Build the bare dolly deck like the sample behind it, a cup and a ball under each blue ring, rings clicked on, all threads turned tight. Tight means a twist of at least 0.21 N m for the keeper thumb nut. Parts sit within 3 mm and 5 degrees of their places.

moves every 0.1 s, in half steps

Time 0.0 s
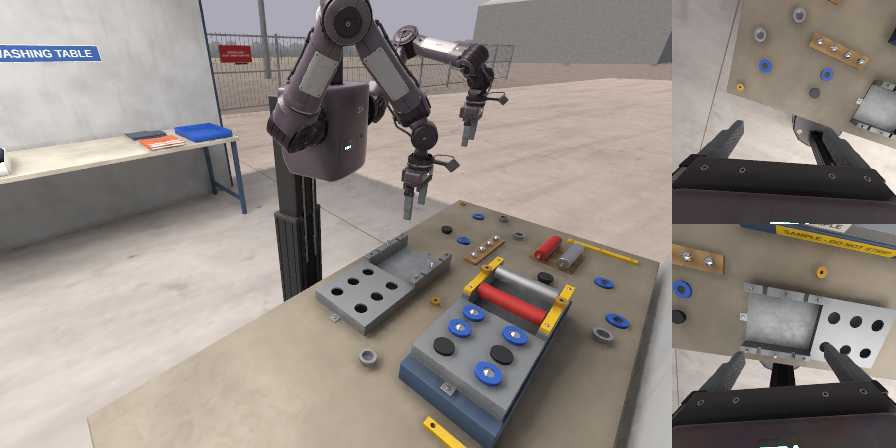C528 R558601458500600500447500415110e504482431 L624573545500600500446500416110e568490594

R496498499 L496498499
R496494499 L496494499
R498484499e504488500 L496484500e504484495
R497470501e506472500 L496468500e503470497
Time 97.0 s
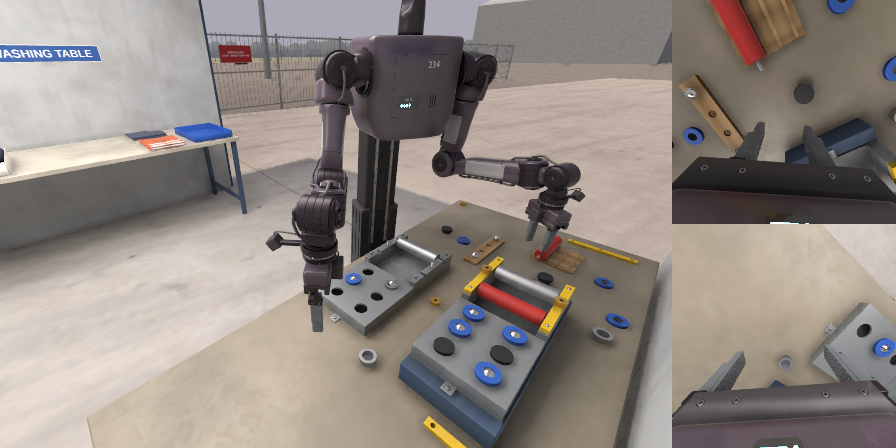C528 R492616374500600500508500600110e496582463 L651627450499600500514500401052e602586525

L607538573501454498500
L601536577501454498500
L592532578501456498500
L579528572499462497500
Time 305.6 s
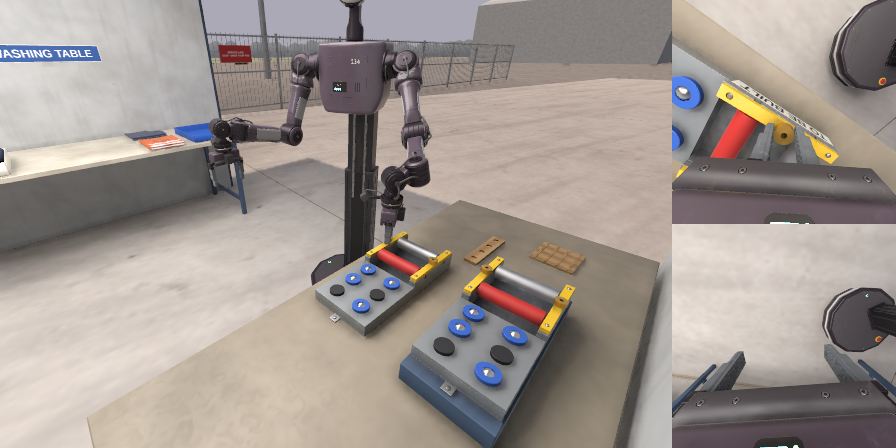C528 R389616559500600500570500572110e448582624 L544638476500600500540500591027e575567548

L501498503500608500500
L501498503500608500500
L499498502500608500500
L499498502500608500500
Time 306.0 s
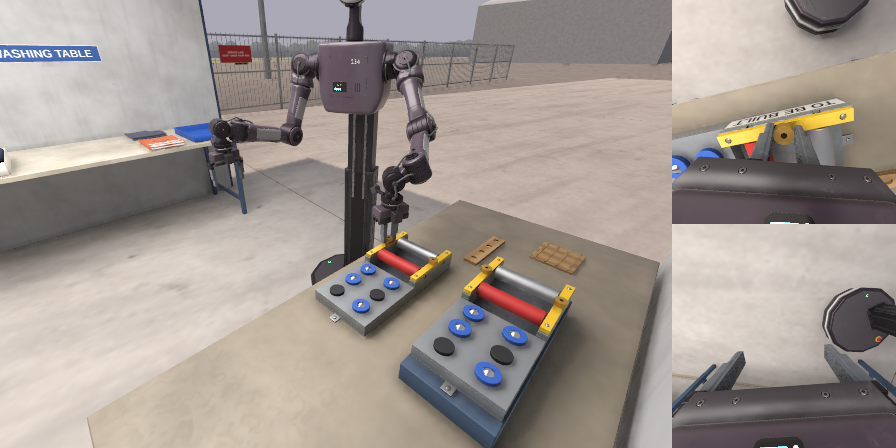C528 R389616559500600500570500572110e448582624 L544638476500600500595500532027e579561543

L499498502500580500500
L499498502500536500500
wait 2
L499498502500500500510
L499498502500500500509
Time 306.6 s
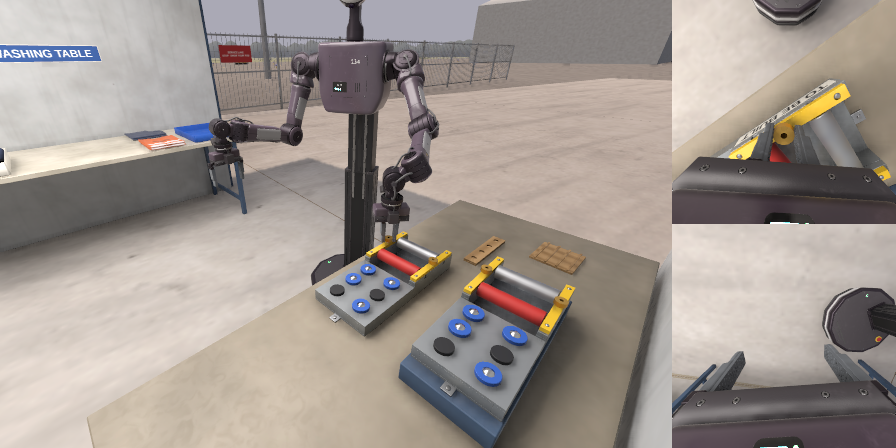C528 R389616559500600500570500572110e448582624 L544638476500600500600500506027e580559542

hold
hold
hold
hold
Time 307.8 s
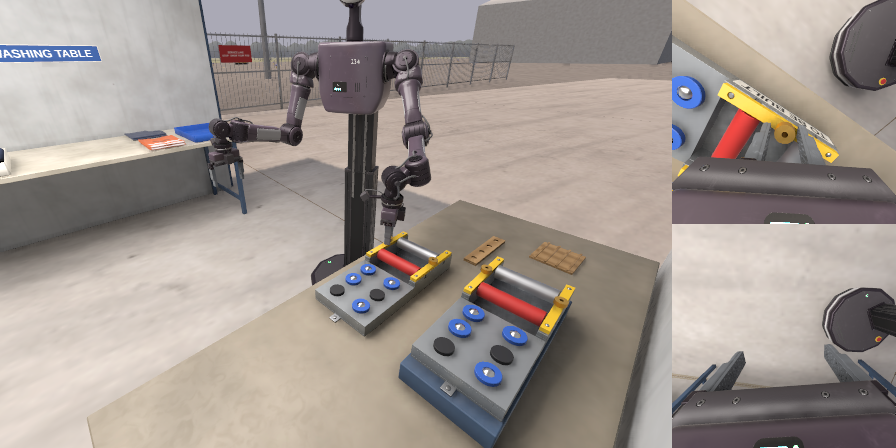C528 R389616559500600500570500572110e448582624 L544638475500600500521500598036e576566547

L500498504500392500500e476526527
L500498504500392500500
L500498504500392500500
L501496503498392499500
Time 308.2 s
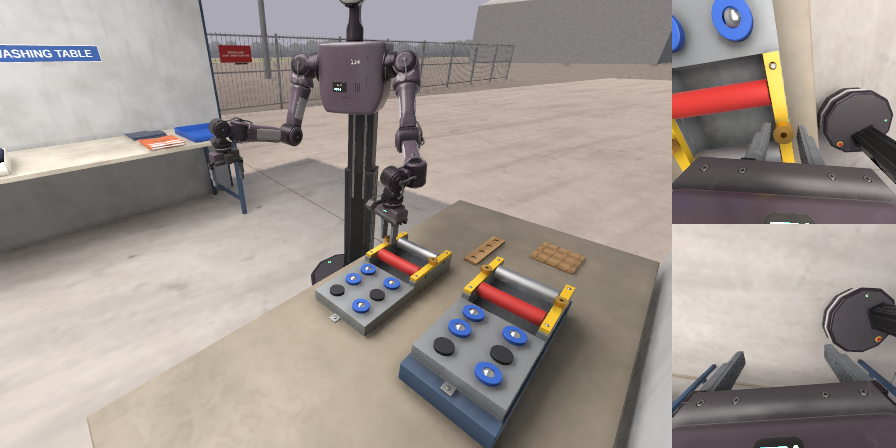C528 R389616559500600500570500572110e448582624 L544638476499600500451499587036e571572554

L501498503501392498500
L501500503500392500500
L502498501500392500500
L501498503500392500500
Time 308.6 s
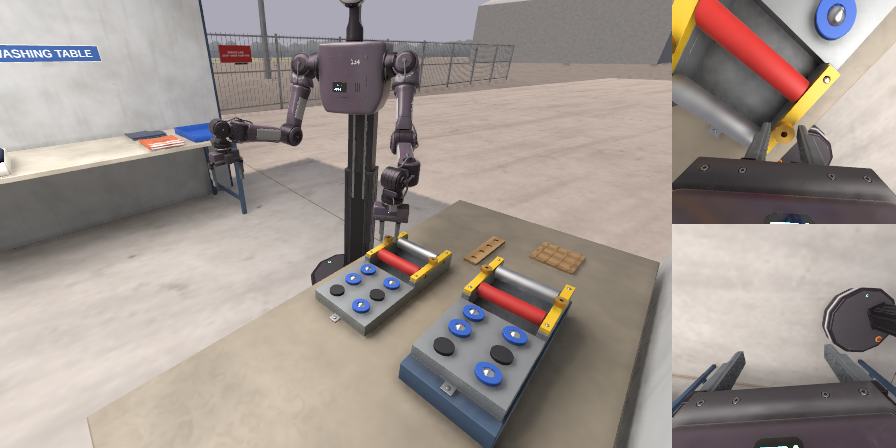C528 R389616559500600500570500572110e448582624 L544638476500600501403500522036e567576560

L499498502498392499500
L501500503499392497500
L502498501500392500500
L502498501500392500500
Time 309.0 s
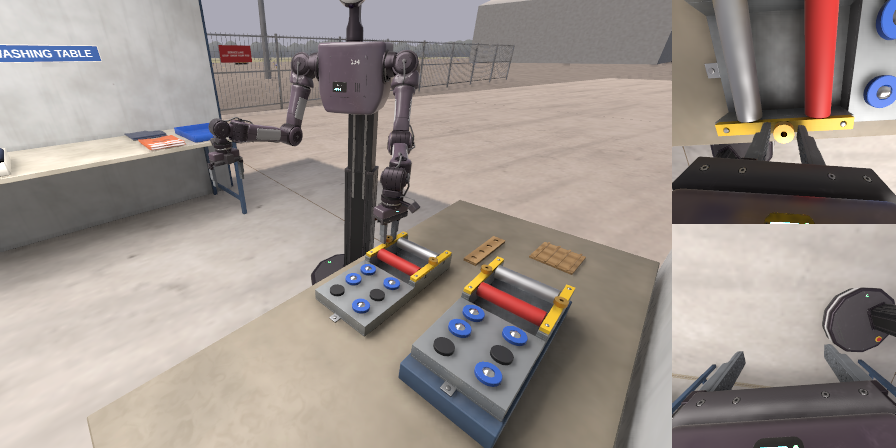C528 R389616559500600500570500572110e448582624 L544638476500600500424500435036e565577564

L501498503500392500500
L501498503500392500500
L501498503500390500500
L500498500500392500500
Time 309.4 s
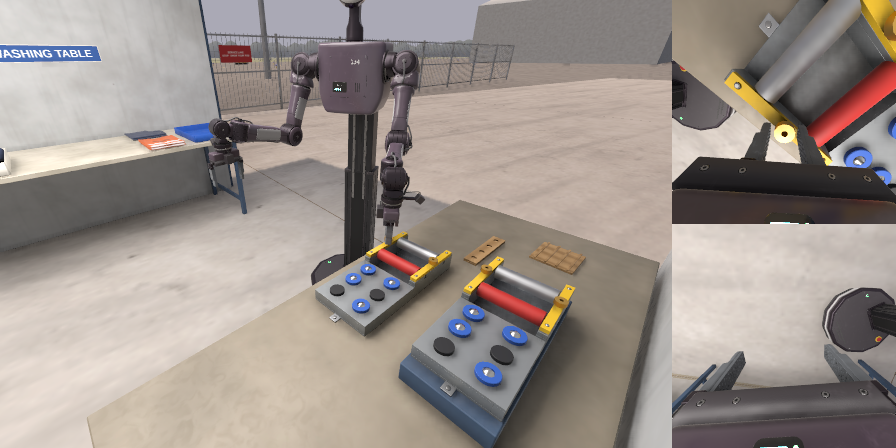C528 R389616559500600500570500572110e448582624 L544638476499600500497500400036e563578565

L502500501500392500500
L501500503501392498500
L501498503501392498500
L501498503500392500500e484488485
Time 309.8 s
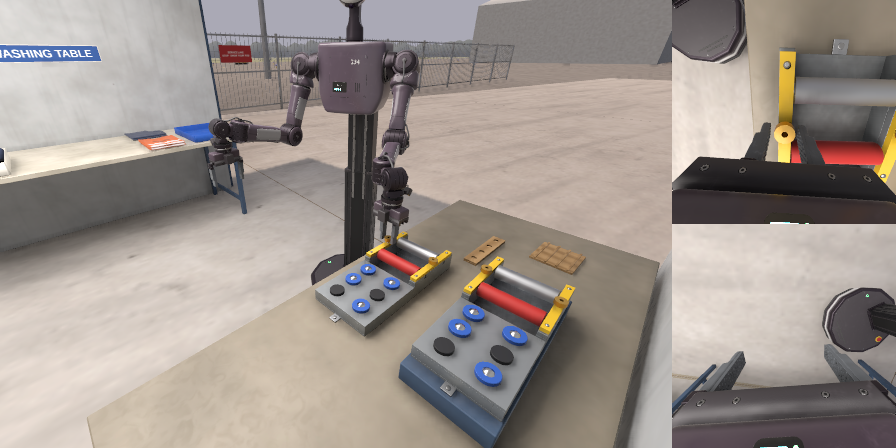C528 R389616559500600500570500572110e448582624 L544638476500600500571501430036e560576562

L501498503500392500500
L502498501501390498500
L502498501501390498500
L501498503500392500500
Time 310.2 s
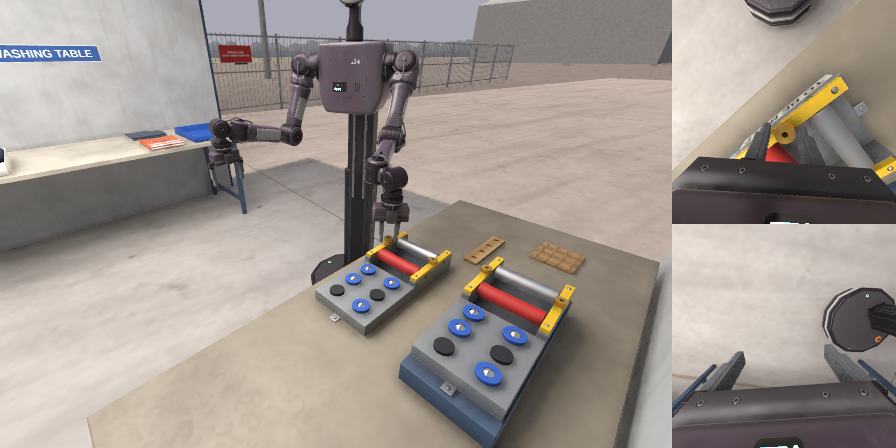C528 R389616559500600500570500572110e448582624 L544638476500600500600500506036e555573559

L501498503500404500480
L501498503501444498500
L503498503501482498500
L503498503500498500500
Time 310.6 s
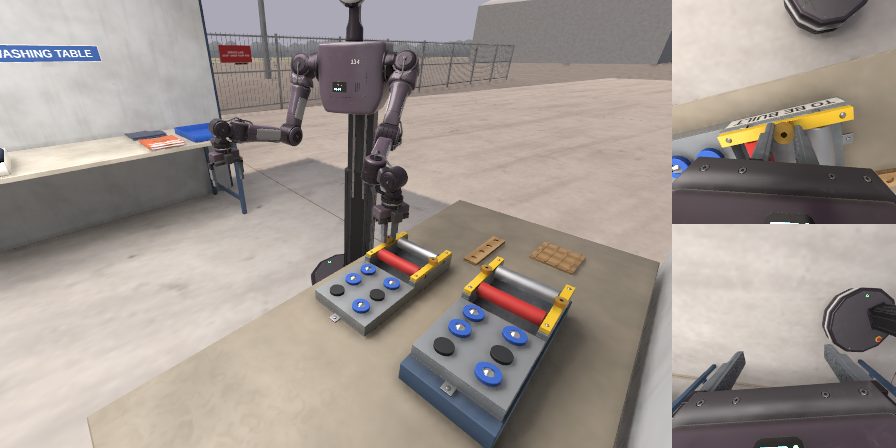C528 R389616559500600500570500572110e448582624 L545638476500600500591500541025e551569556

hold
hold
L499498504499512502500
L499498502499552502500
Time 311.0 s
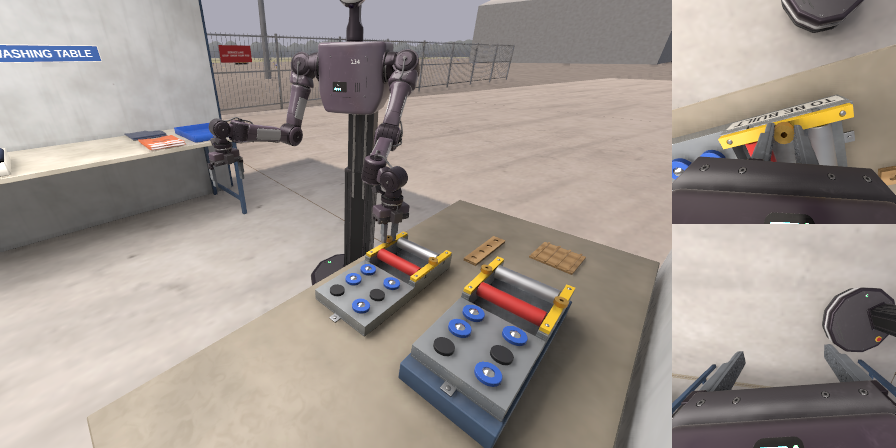C528 R389616559500600500570500572110e448582624 L545638476500600500594500533025e551570556

L499498502500590500500
L499498502499608502500
L501498503499610502500
L501498503500610500500
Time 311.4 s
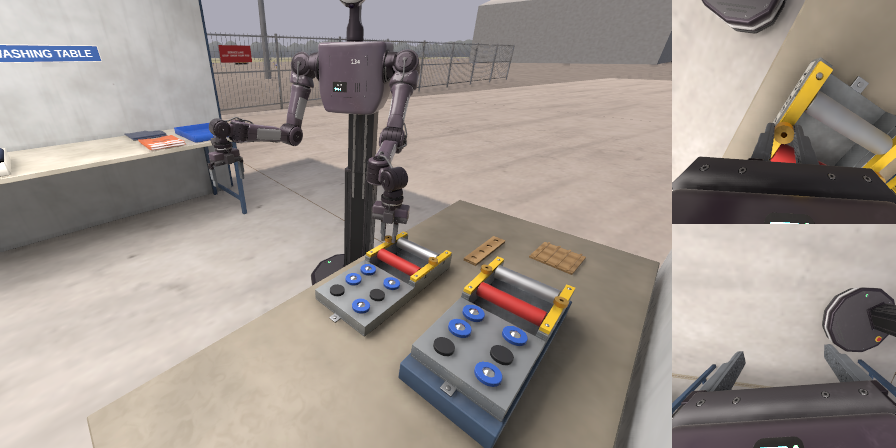C528 R389616559500600500570500572110e448582624 L545638476500600500594500465025e556574560

L501498503500608500500
L499498502499608502500
L501498503500608500500
L501498503500608500500
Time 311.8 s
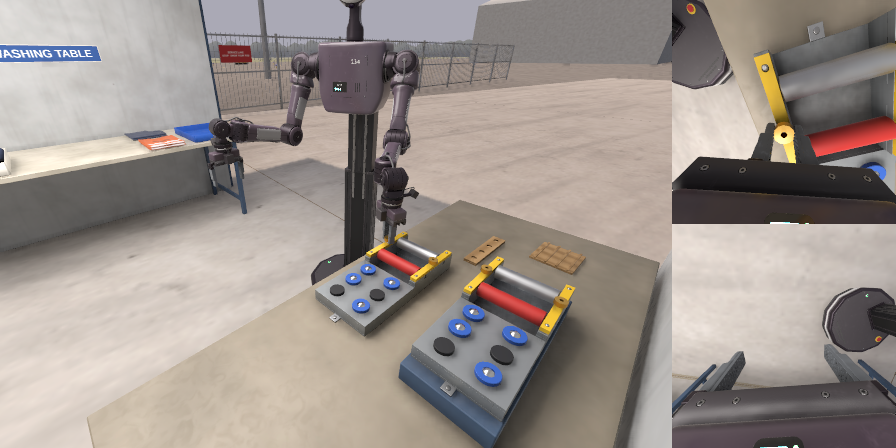C528 R389616559500600500570500572110e448582624 L544638476500600500528500404025e561576563

L501498503500608500500
L499498502500610500500
L499498502500610500500
L501498503500608500500
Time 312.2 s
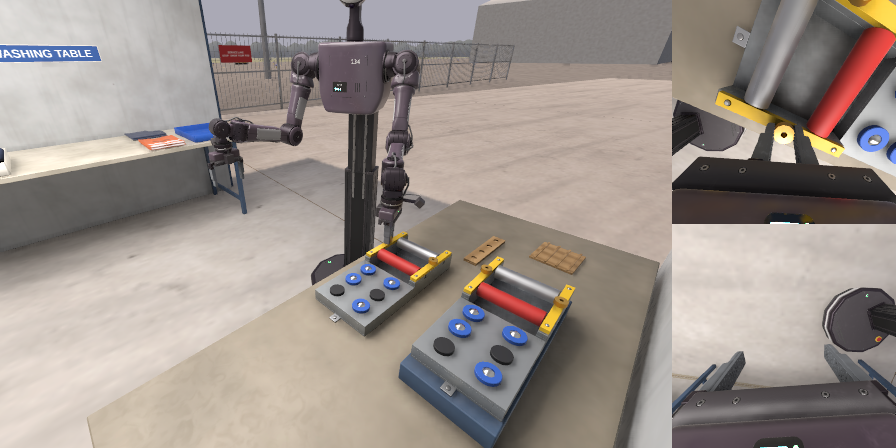C528 R389616559500600500570500572110e448582624 L544638476500600500447500415025e563577564

L501498503500608500500
L501498503500608500500
L501498503500608500500
L501498503500610500500
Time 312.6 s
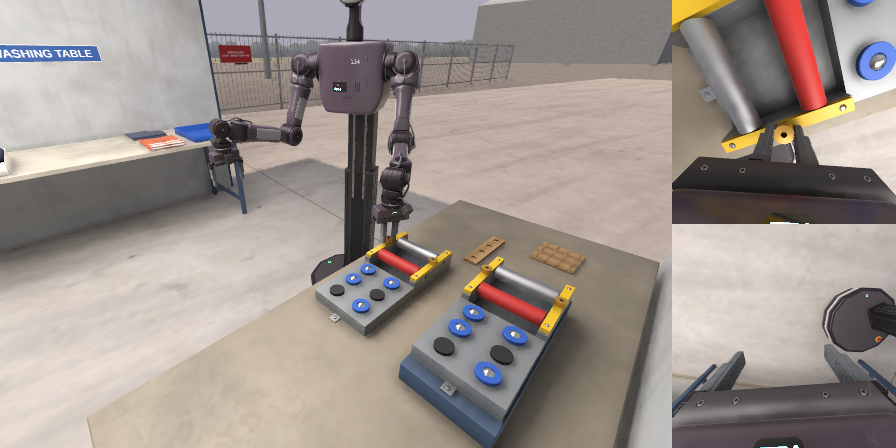C528 R389616559500600500570500572110e448582624 L544638476500600500404500471025e565577564

L499498502500610500500e512486475
L499498502500608500500
L499498502500608500500
L501498503500608500500
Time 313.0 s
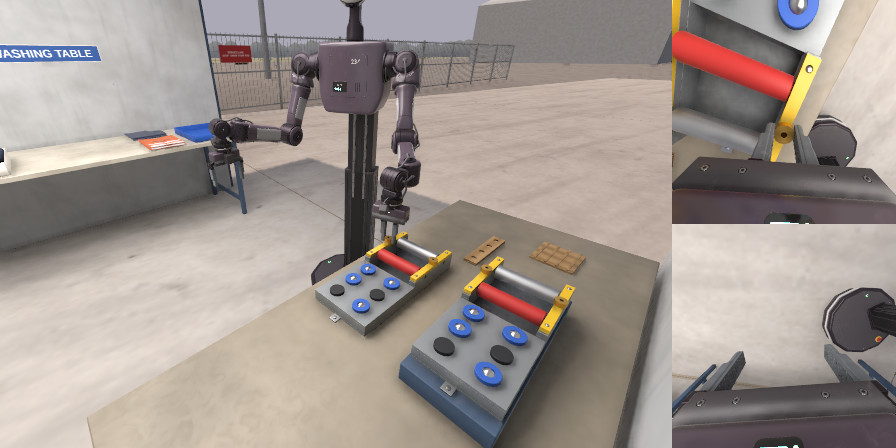C528 R389616559500600500570500572110e448582624 L544638476500600500414500551025e568575560

L499498502500608500500
L499498502500608500500
L499498502500610500500
L499498502500610500500
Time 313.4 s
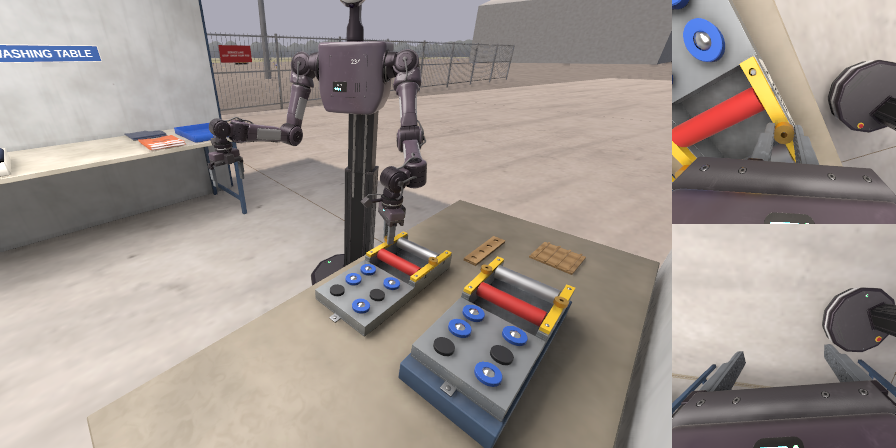C528 R389616559500600500570500572110e448582624 L544638476500600500490500599025e572571553

L499498502500608500500
L499498502500608500500
L499496502500608500500
L499496502500608500500
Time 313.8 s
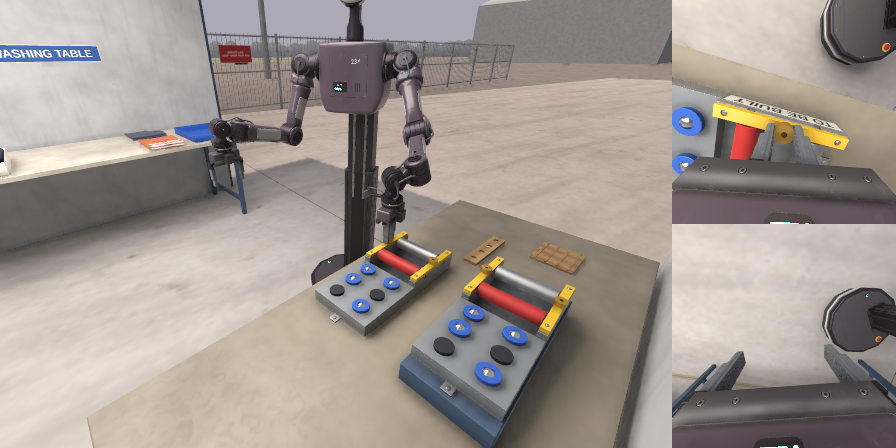C528 R389616559500600500570500572110e448582624 L544638476500600500566500575025e576565547

L499496502500608500500
L499496502500610500500
L499498502500598500500
L499496502500558500500
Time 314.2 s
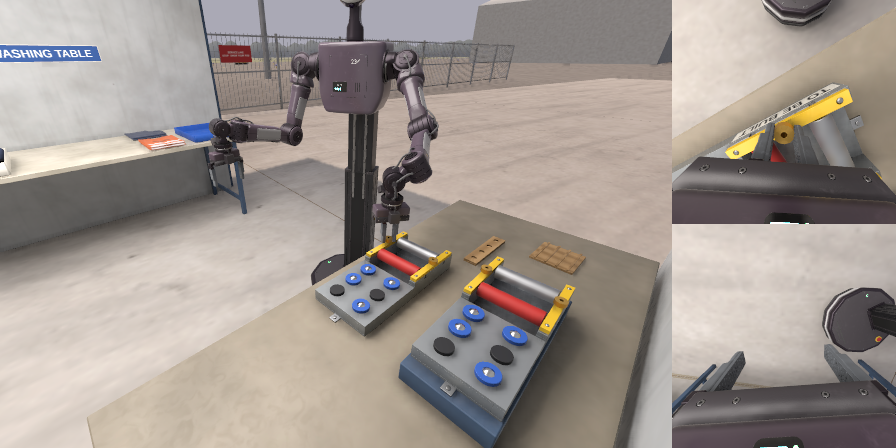C528 R389616559500600500570500572110e448582624 L544638476500600500599500510025e580560542

L499496502500520500500
hold
hold
L499496502500498500511
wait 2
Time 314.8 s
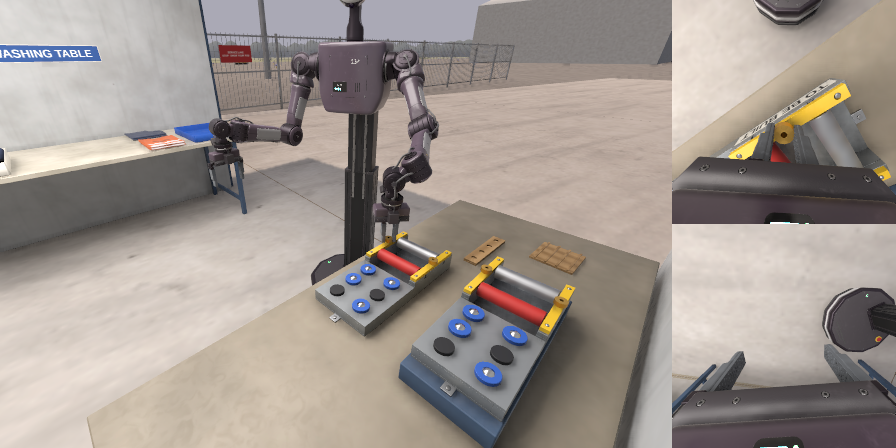C528 R389616559500600500570500572110e448582624 L544638476500600500600500507025e580560542

hold
hold
hold
L502500505500490500500
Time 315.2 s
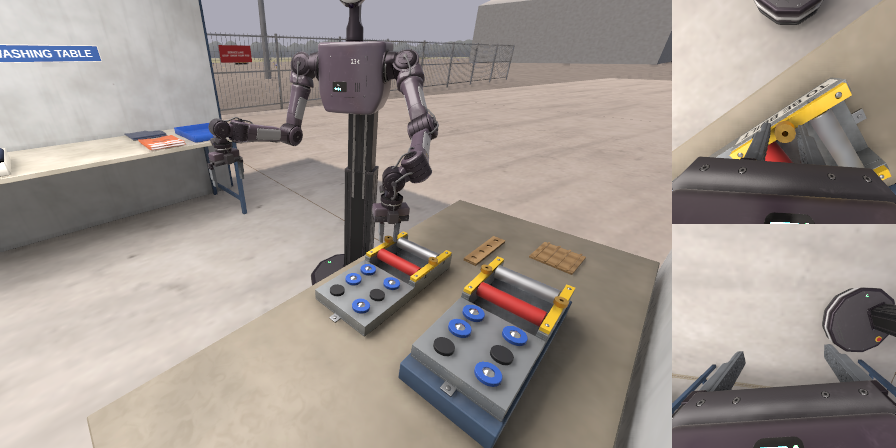C528 R389616559500600500570500572110e448582624 L544638475500600500600500507036e580560542

L502498505500450500500e488512508
L500496504500410500500
L500498504500394500500
L501498503500392500500
